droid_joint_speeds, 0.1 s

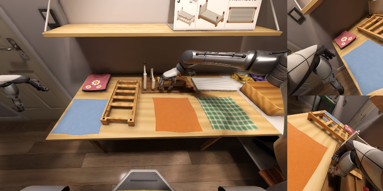R joints 84 60 -83 97 124 -50 -47, 646 -157 837, 0 1 -100, 3 100 1, 24, tips 15 30 134, 25 71 136, 7 71 135, -12 72 131. L joints -12 75 39 137 77 -89 34, 432 495 960, 0 0 -100, -100 0 0, 104, tips 9 10 133, 25 -112 135, 6 -113 135, -11 -113 131. Torso joints 575. Base. Head 0 45. Camera 135 1 1276, 70 0 -71, 0 -100 0

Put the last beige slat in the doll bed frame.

[-0.01, -0.46, 0.11, -0.96, 0.22, -0.42, -0.53, 0.77, 0.000, 0.000, 0.000, 0.000, 0.000, 0.000, 0.000, 0.000, 0.000, 0.000, 0.000, 0.000, -0.01, -0.01, -0.01, 0.01, -0.02, 0.01, 0.00, 0.00, 0.000, 0.000, 0.000, 0.000, 0.000, 0.000, 0.000, 0.000, 0.000, 0.000, 0.000, 0.000, 0.007, 0.000, 0.000, 0.00, 0.00, 0.00]
